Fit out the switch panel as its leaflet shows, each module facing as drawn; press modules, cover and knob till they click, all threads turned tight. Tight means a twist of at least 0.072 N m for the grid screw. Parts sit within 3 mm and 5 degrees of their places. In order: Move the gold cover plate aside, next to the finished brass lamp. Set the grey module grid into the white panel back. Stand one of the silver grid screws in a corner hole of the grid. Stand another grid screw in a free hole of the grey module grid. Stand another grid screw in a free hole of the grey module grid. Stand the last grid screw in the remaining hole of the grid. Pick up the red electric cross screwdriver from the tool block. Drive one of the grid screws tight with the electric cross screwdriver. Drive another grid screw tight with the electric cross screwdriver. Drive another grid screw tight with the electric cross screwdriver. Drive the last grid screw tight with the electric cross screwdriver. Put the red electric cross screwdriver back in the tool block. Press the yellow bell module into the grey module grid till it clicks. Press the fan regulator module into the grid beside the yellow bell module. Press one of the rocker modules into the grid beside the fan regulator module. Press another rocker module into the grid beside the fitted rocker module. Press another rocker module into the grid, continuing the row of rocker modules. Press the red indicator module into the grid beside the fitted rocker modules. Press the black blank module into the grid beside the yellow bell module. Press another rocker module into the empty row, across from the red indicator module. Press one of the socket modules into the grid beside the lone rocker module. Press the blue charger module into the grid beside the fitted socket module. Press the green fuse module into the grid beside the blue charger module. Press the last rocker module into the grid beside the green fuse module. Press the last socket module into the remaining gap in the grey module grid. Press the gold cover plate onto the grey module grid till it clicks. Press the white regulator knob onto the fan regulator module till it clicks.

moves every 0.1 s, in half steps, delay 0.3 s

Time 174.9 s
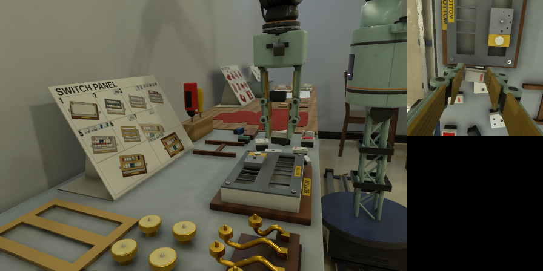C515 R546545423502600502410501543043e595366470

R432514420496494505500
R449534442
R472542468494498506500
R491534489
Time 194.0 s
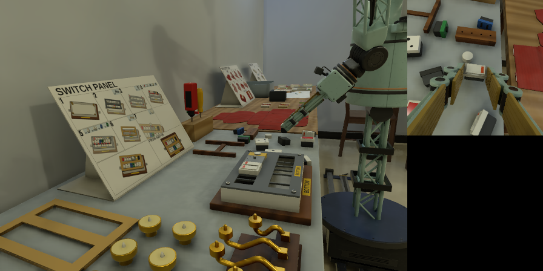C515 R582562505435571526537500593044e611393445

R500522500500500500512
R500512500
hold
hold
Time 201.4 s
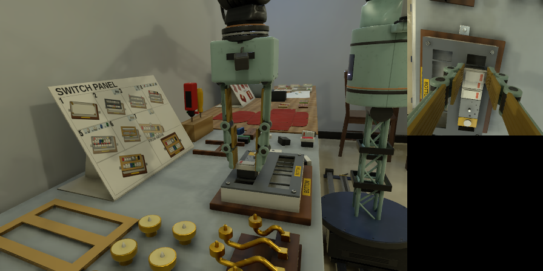C515 R522553388500600500407500537044e591405459

R501522502
R501530502
R501536502
R502540503
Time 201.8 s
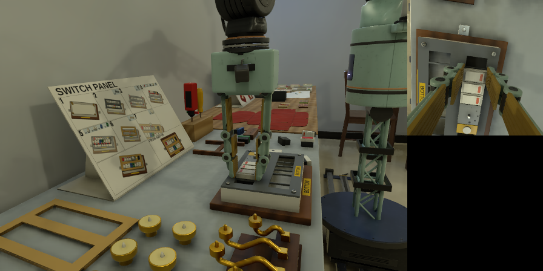C515 R522557388500600500407500537043e590408458

R502542503
hold
hold
R501522502500500500508
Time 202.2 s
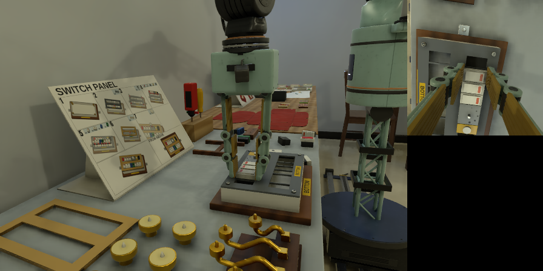C515 R522557388500600500407500537044e590409458

R501506502500500500510
R501500502
hold
hold
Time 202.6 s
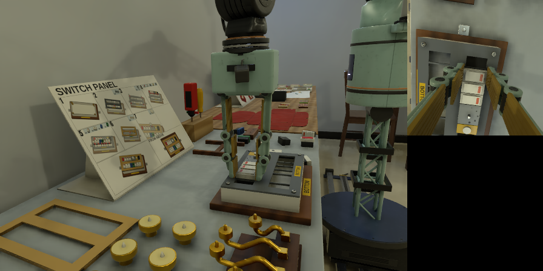C515 R522558388500600501407500537048e590409459

R499498498
R499490498
R501478502
R513460518
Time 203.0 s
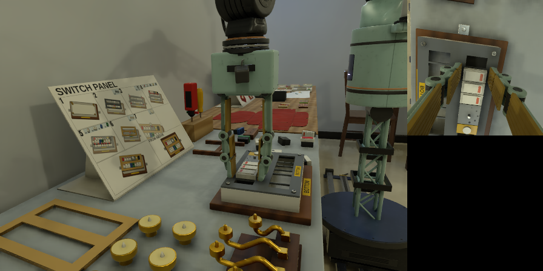C515 R522558388500600500407500537054e590408459

R526448536
R544458560
R560480578
R571494593
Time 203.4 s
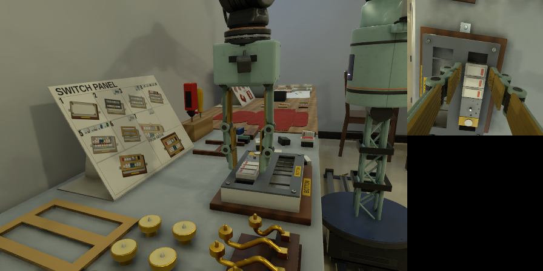C515 R524552390500600500407500537054e591402459

R578498600
R580504604
R578506605504500495503
R578504605
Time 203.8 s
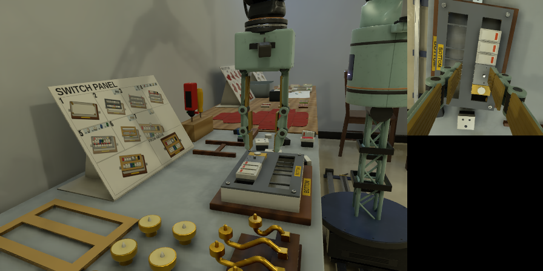C515 R537548407498600499407499537054e594379464

R580504604
R580506604
R580506604
R580506604505502497500
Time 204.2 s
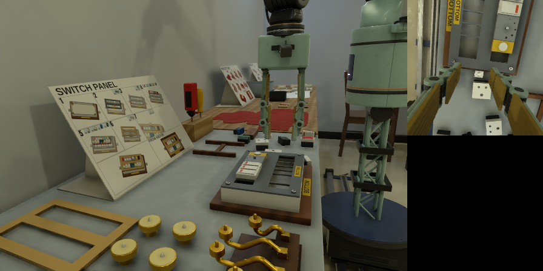C515 R556548432498600498407499537057e597360472

R579506602
R577510603
R575514604
R566526589
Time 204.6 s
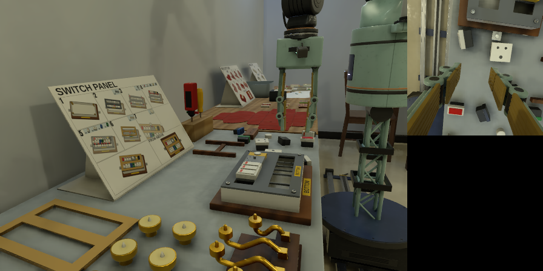C515 R571549451498600498407499538057e598353476

R551542567
R531546540504500495500
R513536518
R502522503
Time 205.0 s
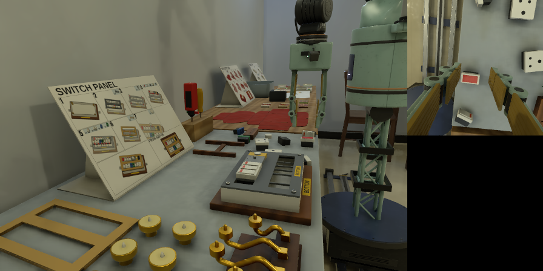C515 R586554472499600498407499538057e595352480

R499514498
R499508498
hold
hold
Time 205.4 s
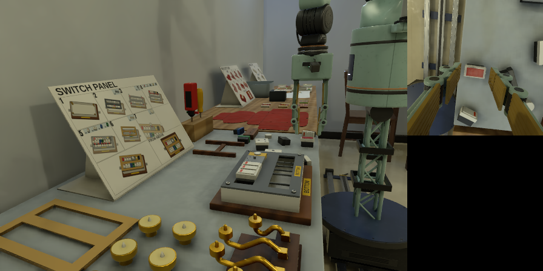C515 R588560475500600500407500538057e592357479

hold
R500510500
R498522501
R498526501
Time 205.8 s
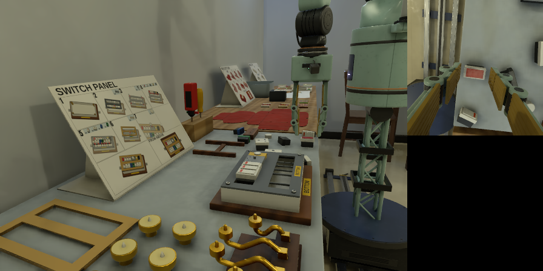C515 R588561475500600500407500538057e592358478

R500518500498500501478
R500508500
hold
hold
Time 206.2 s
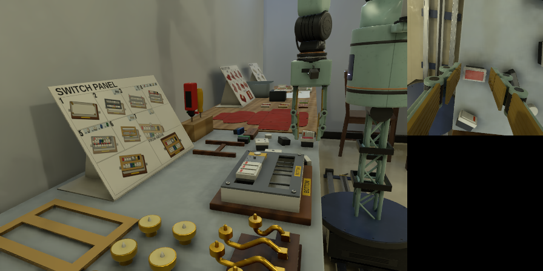C515 R588565475500600500407500538056e591362477

hold
hold
hold
R500492500
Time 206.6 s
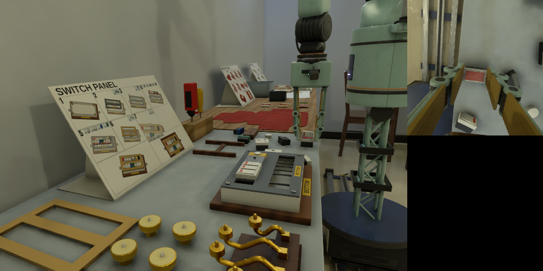C515 R588565475500600500407500538043e590363477

R499480498
R492460486
R479448468502500499500
R457450442
R437462416
R429474403
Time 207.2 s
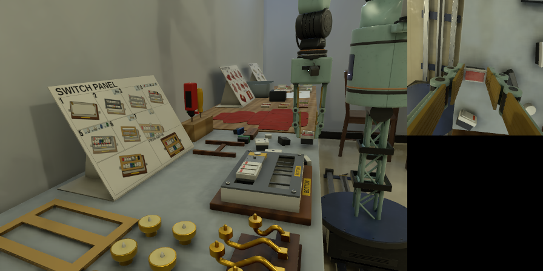C515 R587559473500600499407500538043e594356479

R427482399
R425484400
R425486400
R427486399
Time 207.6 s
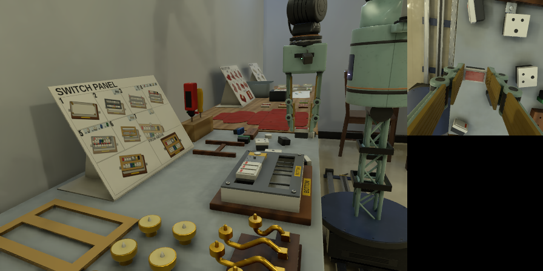C515 R576552458502600502407501538043e596353477

R427486399
R427486399
R425486400496498505500
R425486400
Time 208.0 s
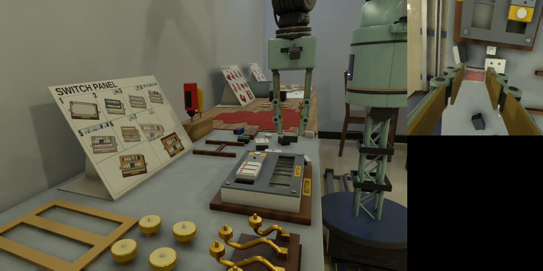C515 R560549437502600502407501538043e597359473

R425488400
R425488400
R425488400
R430494404
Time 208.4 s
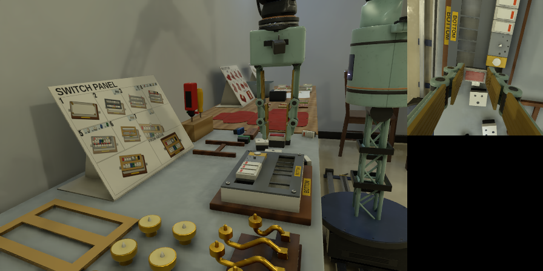C515 R544545415502600502407501537043e596370467

R433500410
R445518426
R458538444
R475546466
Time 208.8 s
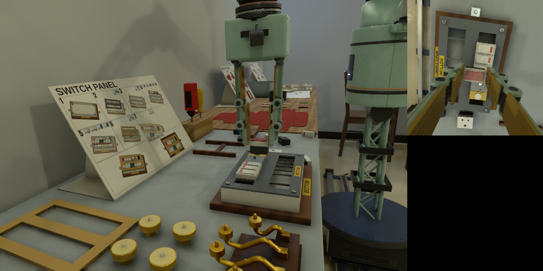C515 R529542395502600503407501537043e593388461

R489538486
R497522499
R498514501
R499508503
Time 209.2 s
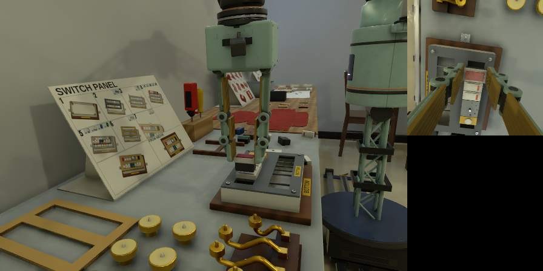C515 R520547382501600502407501537043e591409457

R500504500
hold
hold
R500512500
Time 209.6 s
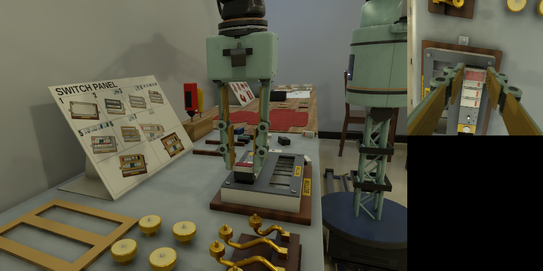C515 R520551382500600500407500537043e591410457

R500522500
R499530498
R500528500
R500526500
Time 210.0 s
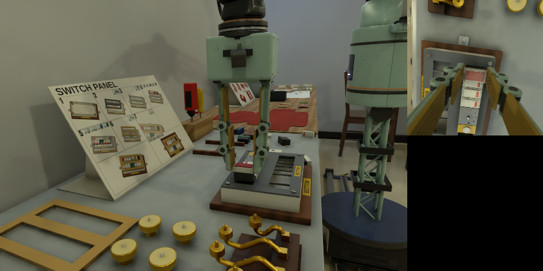C515 R520551382500600500407500537043e591411457

R500522500
R501524502
R501532502
R501538502
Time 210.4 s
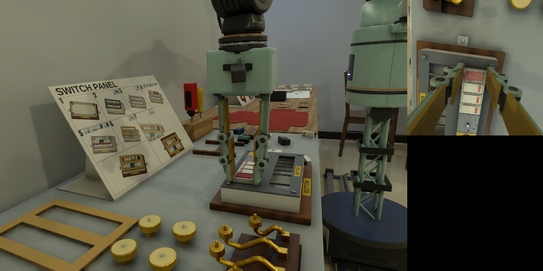C515 R520557382500600501407500537043e591416457

R501542502
R501544502
hold
hold
